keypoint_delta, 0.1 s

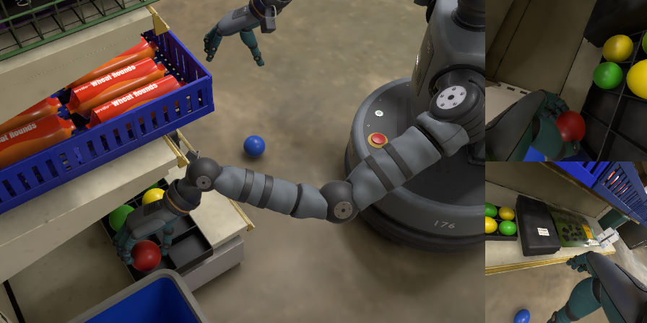R -24 781 900, 0 100 0, -98 0 19, 96, tips 15 -12 123, 21 106 124, 4 106 125, -13 107 122, -28 104 102. L -200 920 486, -11 93 -35, 99 14 7, 55, tips 15 -14 124, 22 -83 125, 4 -83 125, -13 -77 122, -28 -78 109. Camera 1160, -1 79 61, 100 1 0

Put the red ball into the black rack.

R500500500500500500500500500 L501504500486499499515503501t502472494i499515498m500514497r500500500l500500500
